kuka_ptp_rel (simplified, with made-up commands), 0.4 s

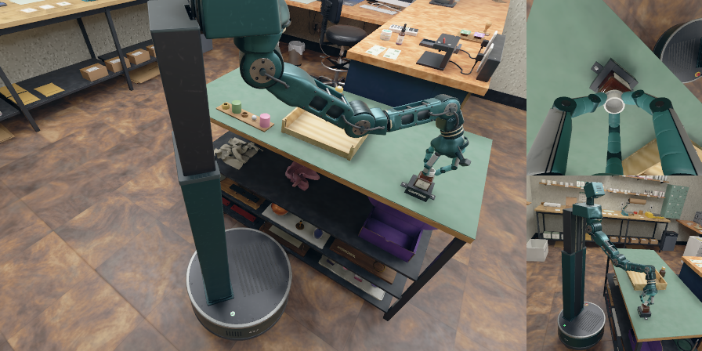R joints 13 54 52 -19 -73 -149, 668 -163 111, -2 3 -100, -72 69 4, 25, tips 0 -21 152, 19 11 152, -18 10 152. Torso joints 664. Base. Camera -137 -664 764, 24 67 -70, 95 -30 4

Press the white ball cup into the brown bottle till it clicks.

PTP_REL {A1 0.03, A2 0.76, A3 -4.03, A4 -0.35, A5 2.93, A6 1.06}
GRIP(10.6)
SET_thumb({thumb_x -1.0, thumb_y 0.2, thumb_z 0.8})
SET_index({index_x -0.9, index_y 1.1, index_z -0.3})
SET_middle({middle_x 0.0, middle_y -2.0, middle_z -0.2})
